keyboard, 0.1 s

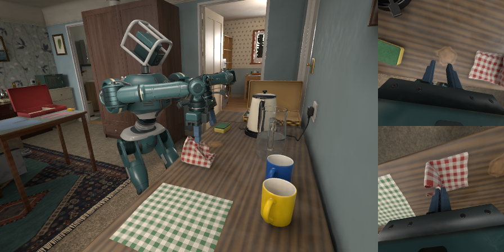R 25 305 726, 1 100 0, 44 0 90, 2. L 111 305 946, 25 96 -13, -45 0 -89, 28. Base. Camera 413, -1 32 95, 100 4 0

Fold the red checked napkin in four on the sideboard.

R> d7 f13 w13 x1
